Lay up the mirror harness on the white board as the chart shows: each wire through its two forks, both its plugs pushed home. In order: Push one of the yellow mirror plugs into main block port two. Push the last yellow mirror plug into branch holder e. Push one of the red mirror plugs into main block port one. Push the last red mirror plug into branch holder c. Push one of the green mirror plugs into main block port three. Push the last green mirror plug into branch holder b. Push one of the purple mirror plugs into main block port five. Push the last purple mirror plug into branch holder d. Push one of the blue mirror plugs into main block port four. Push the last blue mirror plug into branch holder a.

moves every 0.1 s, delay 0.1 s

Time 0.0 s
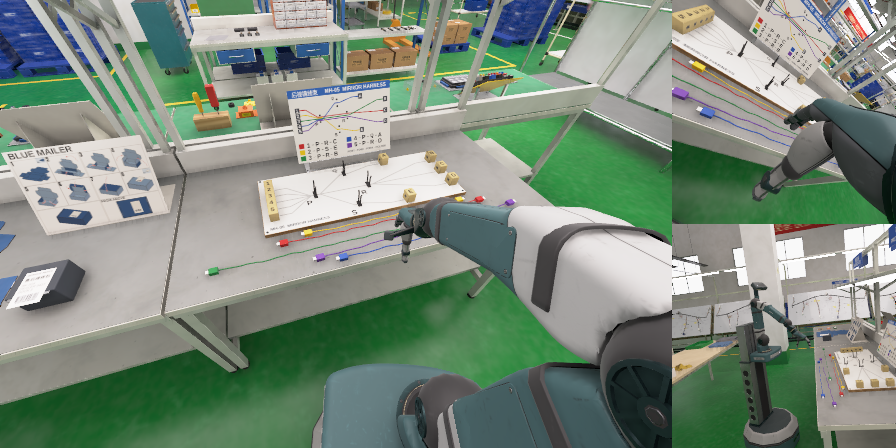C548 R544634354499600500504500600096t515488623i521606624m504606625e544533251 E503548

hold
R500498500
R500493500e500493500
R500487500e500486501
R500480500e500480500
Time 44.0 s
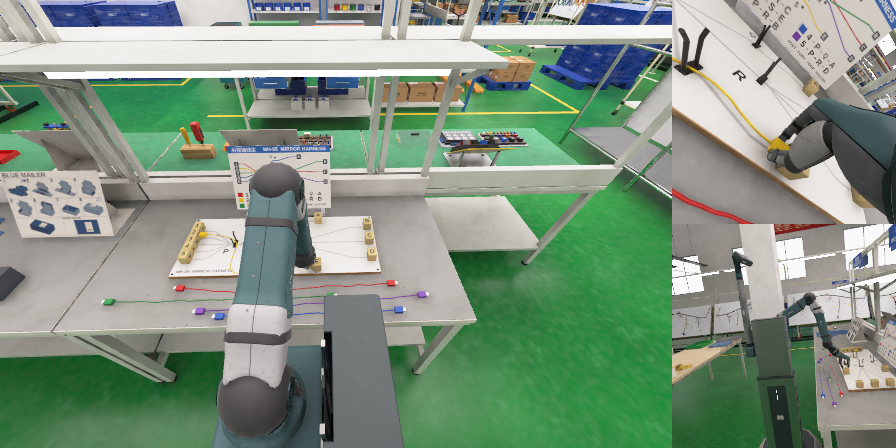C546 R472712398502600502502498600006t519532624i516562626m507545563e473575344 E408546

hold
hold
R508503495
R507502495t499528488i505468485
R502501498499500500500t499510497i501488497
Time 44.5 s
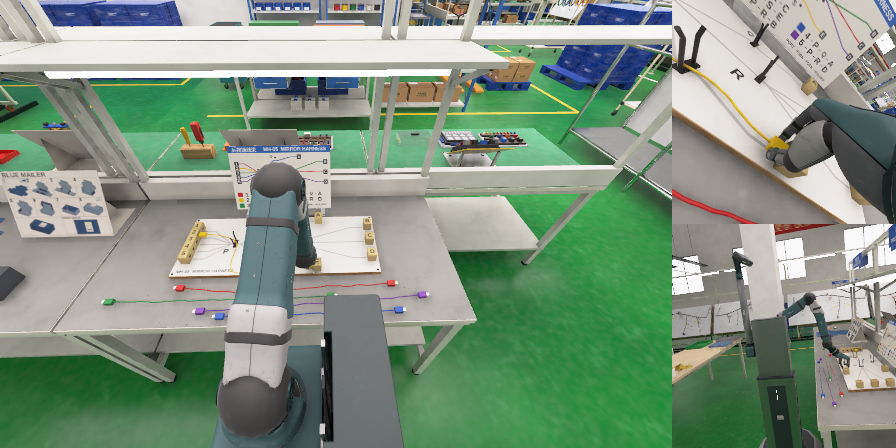C546 R472712398502600502503498600006t521533624i516563627m507545563e473575344 E408546

R496500501499498500500t500499500i500501500
R496499502t500497500i500503500
Rt501496500i500504500
R499500501t498495500i499505499m500499505
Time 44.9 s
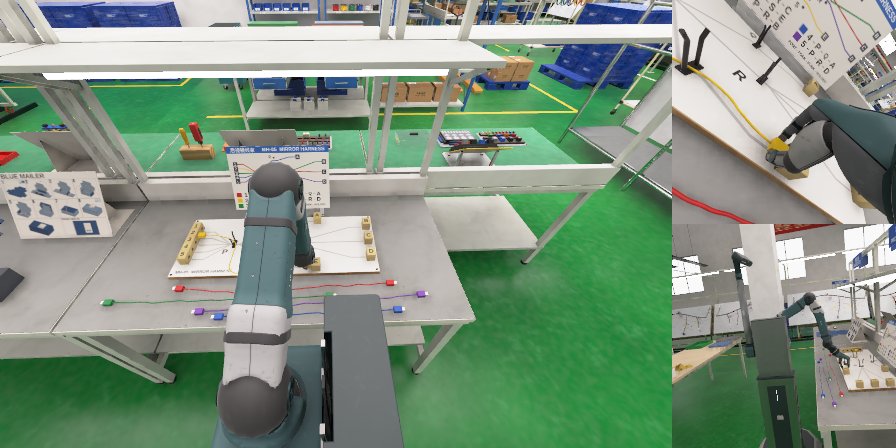C546 R470712398502600501501499600010t520530624i516565627m507545563e471575344 E408546

R499498500t496495500i499502499m500500506
R499489500t496498500m500500506
R500478499500501501500t497501500i500498499m499500506
R500469493499502501500m499499504
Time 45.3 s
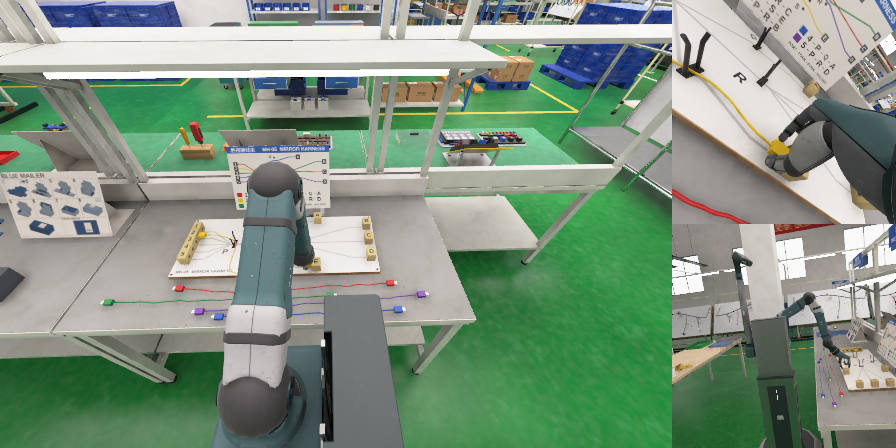C546 R470710398502600501501499600017t517525624i515568626m507544569e471573343 E408546

R499466486499502502500i500499500m500499503
R497475473m500500502
R494489462
R494499460
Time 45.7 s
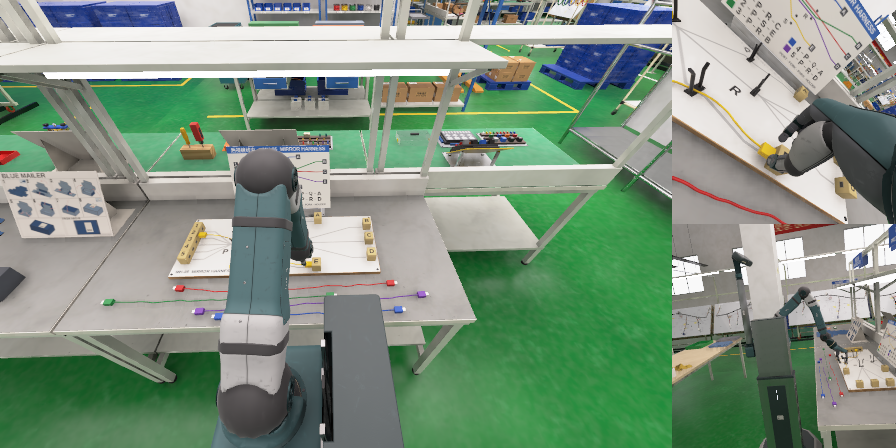C546 R469698393500600500504500600014t515526624i515567626m506543573e471562335 E408546

R495503466499499500500
R497503480
R498502492
hold
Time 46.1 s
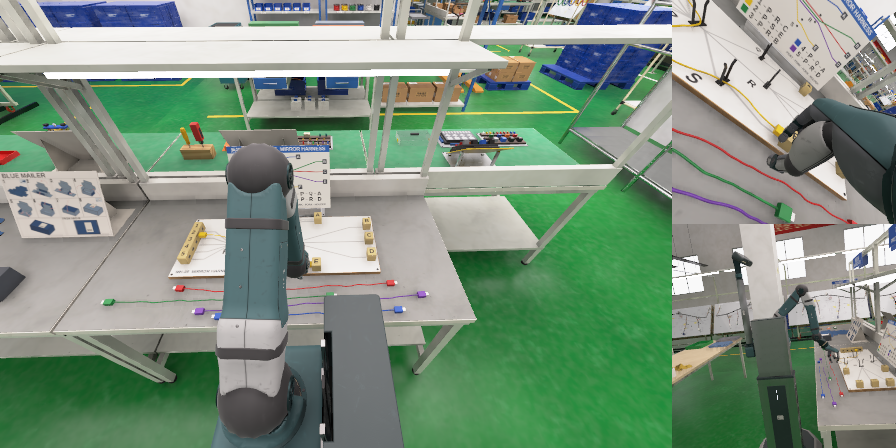C546 R467698379500600500503500600014t515526624i515567626m506543574e470559332 E408546

hold
hold
B504500500
B512500500
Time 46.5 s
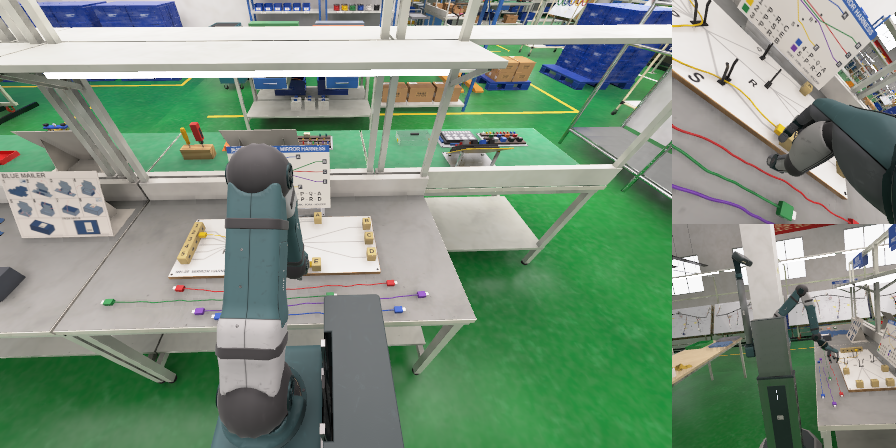C546 R467698379500600500503500600014t515526624i515567626m506543574e470559332 E408546

B521500500
B530500500
B538500499
B545500499
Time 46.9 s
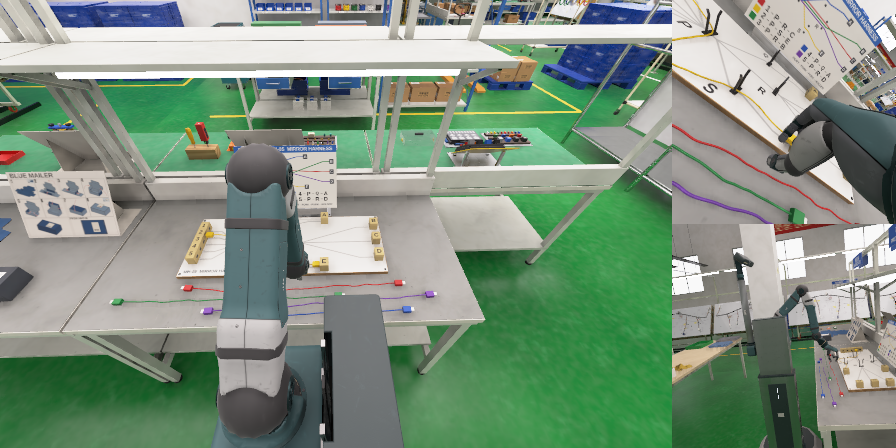C546 R467698379500600500503500600014t515526624i515567626m506543574e471559332 E408546

B552500500
B558500500
B564500500
B568500500
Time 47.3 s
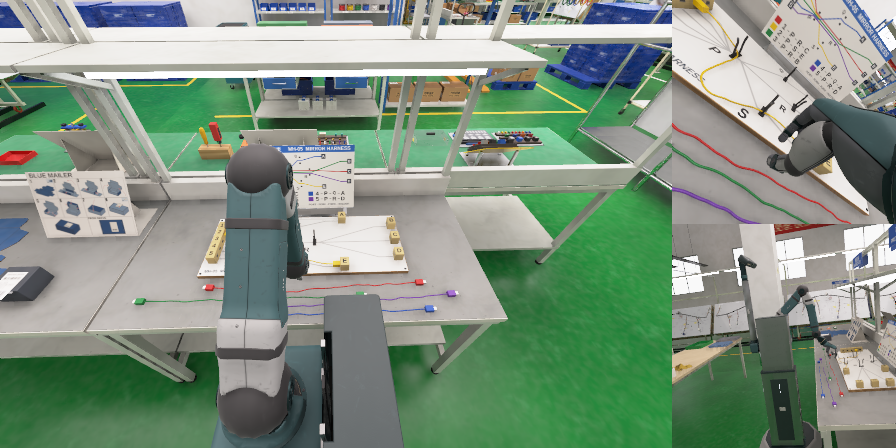C546 R467698379500600500503500600014t515526624i515567626m506543574e473559332 E408546

R500500500 B571500500
B572500500
B573500500
B573500500
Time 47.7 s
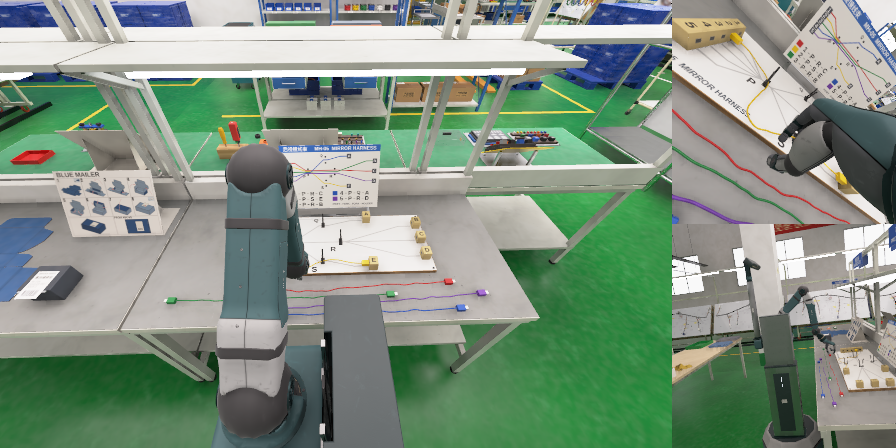C546 R467698379500600500503500600014t515526624i515567626m506543574e474559332 E408546

B571500500
B569500500
B565500500
B561500500
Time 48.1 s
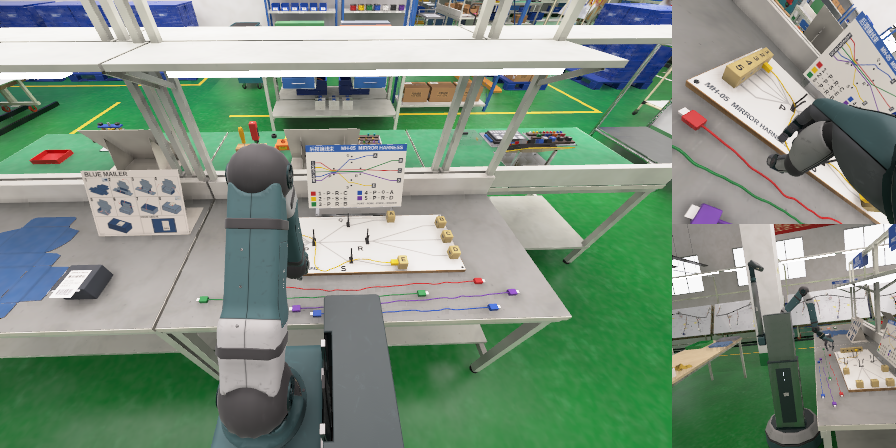C546 R467698379500600500503500600014t515526624i515567626m506543574e473559332 E408546

B555500500
B549500500
B542500500
B534500500
